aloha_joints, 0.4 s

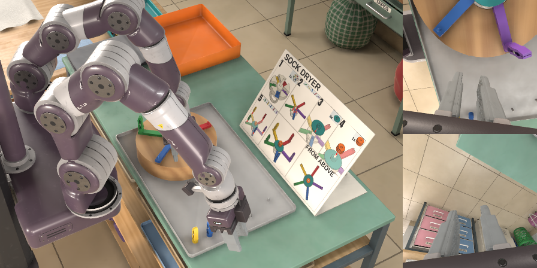R joints 46 -11 42 111 -1 21 6, 297 -435 1151, 20 -21 -96, 78 63 2, 33. L joints -35 39 16 107 -4 16 -69, 369 -27 1002, 4 -1 -100, 95 -31 5, 24. Torso joints 861. Base. Camera -159 -1072 2247, 35 62 -71, 87 -49 1
[-0.619, 0.677, 0.278, 1.870, -0.066, 0.275, -1.207, 0.26, 0.802, -0.185, 0.729, 1.939, -0.010, 0.367, 0.105, 0.35, 0.861, 0.000, 0.000, 0.000]

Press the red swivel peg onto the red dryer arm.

[-0.739, 0.887, 0.214, 1.567, 0.305, 0.361, -1.261, 0.26, 0.802, -0.185, 0.729, 1.939, -0.007, 0.368, 0.102, 0.35, 0.861, 0.000, 0.000, 0.000]
